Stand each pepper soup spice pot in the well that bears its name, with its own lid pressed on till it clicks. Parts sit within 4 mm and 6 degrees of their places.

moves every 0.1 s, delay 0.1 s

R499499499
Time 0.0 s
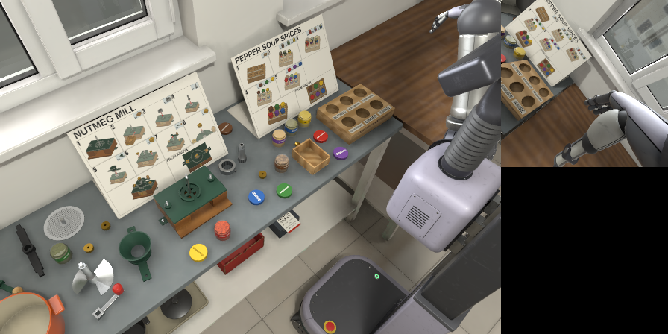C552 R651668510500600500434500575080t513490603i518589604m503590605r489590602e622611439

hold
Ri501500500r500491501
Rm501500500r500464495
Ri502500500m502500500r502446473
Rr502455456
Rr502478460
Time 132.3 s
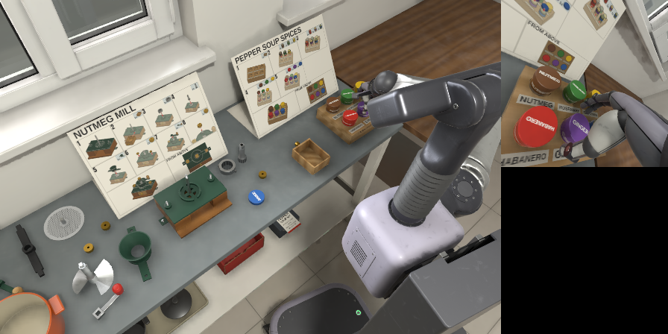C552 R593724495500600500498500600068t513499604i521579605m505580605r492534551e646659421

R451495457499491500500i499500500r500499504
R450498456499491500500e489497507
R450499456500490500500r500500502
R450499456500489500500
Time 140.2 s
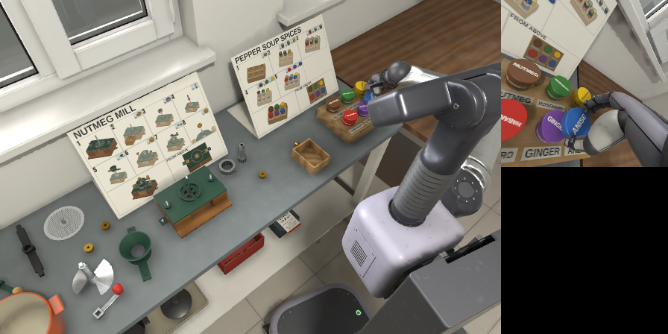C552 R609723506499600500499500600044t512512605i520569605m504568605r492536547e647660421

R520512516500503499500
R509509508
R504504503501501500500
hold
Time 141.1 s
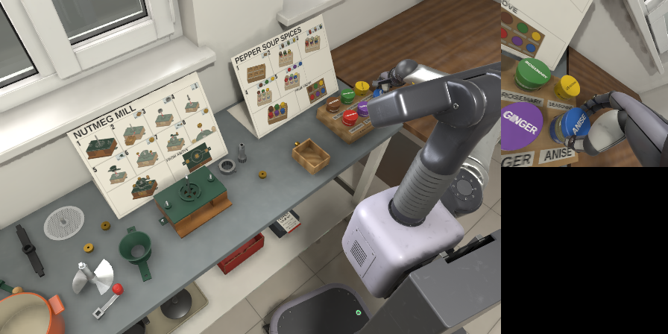C552 R616727512500600500502500600044t512512605i520569605m504568605r492536547e645662422

R498506499
R499506499
R499505499
R499505499
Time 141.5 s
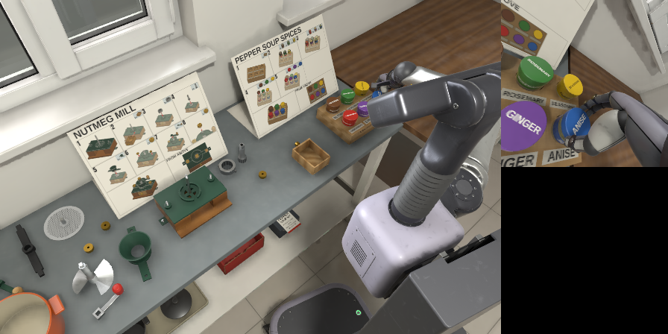C552 R616729512500600500502500600044t512512605i520569605m504568605r492536547e644662423

R499505499
R500506499
R500506499
R500506499
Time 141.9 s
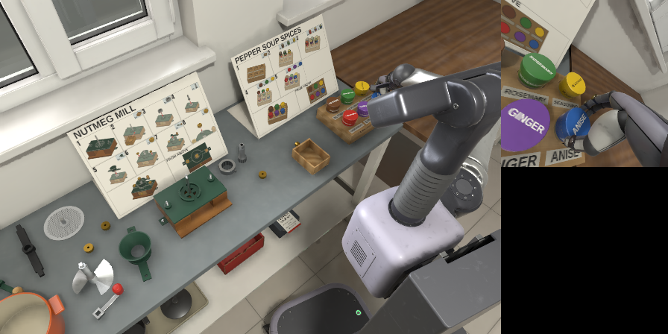C552 R615731512500600500502500600044t512512605i520569605m504568605r492536547e644663423

R500508499
R500510499
R500511499t503539486m501481495r500501500
R500513499
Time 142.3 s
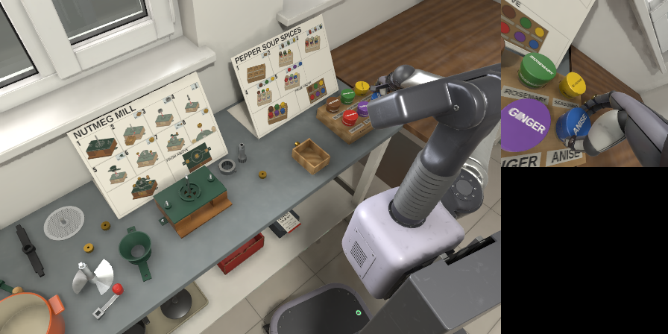C552 R615731512500600501502499600044t512512604i520568605m504568605r492536547e643663424

R500515499
R500517499
R499501502500500500500
hold
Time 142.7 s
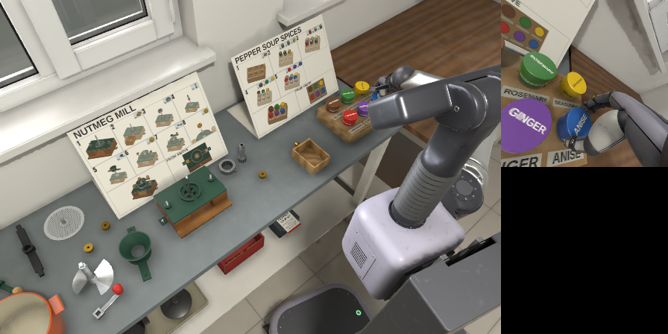C552 R615732512499600502503498600044t511512604i520568605m505568605r492537547e643663424

hold
Rt506540486i498480497
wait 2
Rt507539487i498481496m499482495
R499501500t503520497i499491499m499491498
R499499500t500499500i500501500m500500501
R499498500t500498500i500502500m500502500
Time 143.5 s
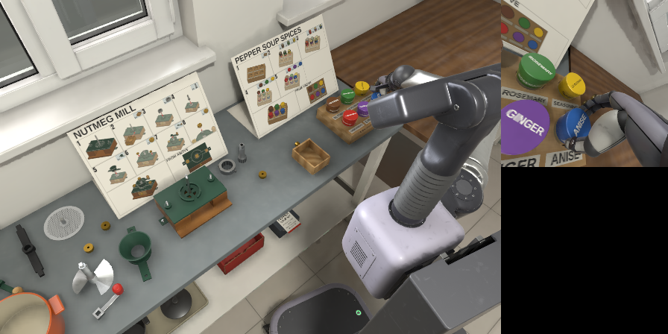C552 R615731513499600502502498600045t510510604i521567605m505568605r492537547e643663424

R499497499t500498500i500503500m501503500
R499491499t500498500i500504500m500504500
R499483498t501491499i500508500m500508500r500499502
R499470497t502489500i499511500m500511500r500498505
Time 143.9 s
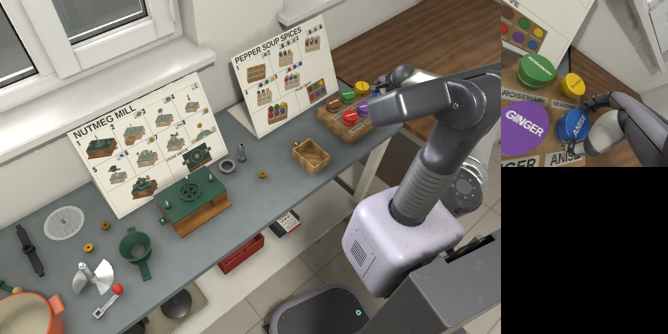C552 R615730513499600501502499600052t510507604i521571605m506572605r492536547e644662423

R500460495t502493500i499506500m500507500r500498505
R499450489t502498500m500502500r500498505
R499446482499500500500r500499504
R499452473t501501500
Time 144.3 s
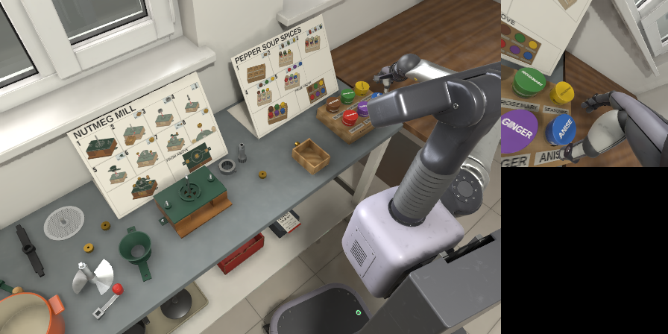C552 R615716511499600502503498600068t512499604i520579606m506580605r492534553e648658419

R499462467499500499500r500500502
R499477468499500499500
R499488474
R499496484
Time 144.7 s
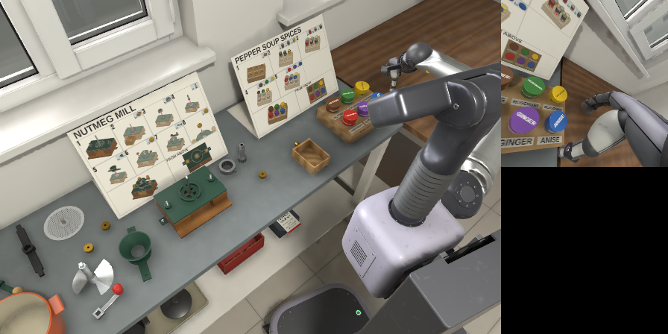C552 R615704501500600501503499600067t513499604i520579606m506579605r492534555e655657412

hold
hold
hold
hold
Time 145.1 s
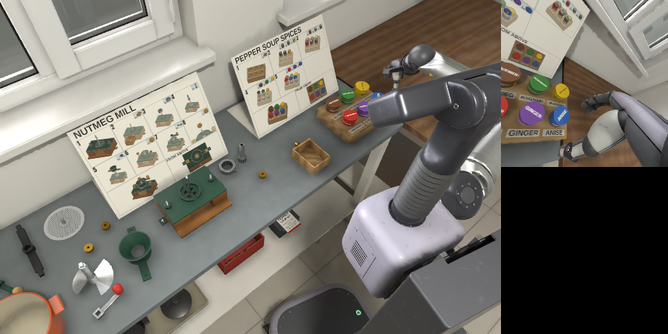C552 R615703498500600500503500600067t513499604i520579606m506579605r492534555e656658411

hold
hold
hold
hold
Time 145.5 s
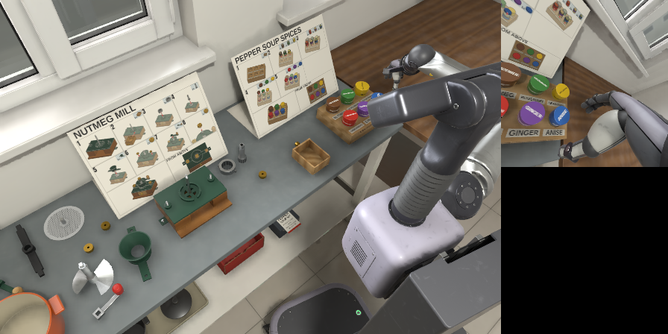C552 R615704498500600500503500600067t513499604i520579606m506579605r492534555e656658411

hold
hold
hold
hold
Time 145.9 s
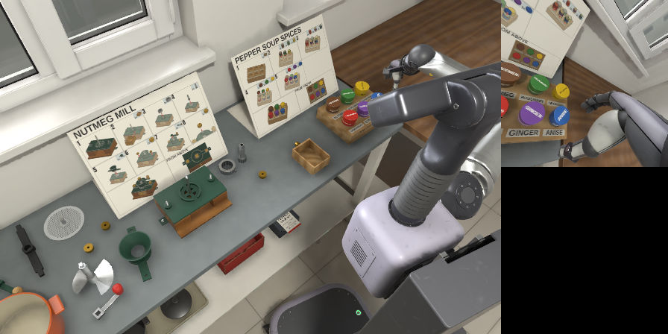C552 R615704498500600500503500600067t513499604i520579606m506579605r492534555e656658411

done
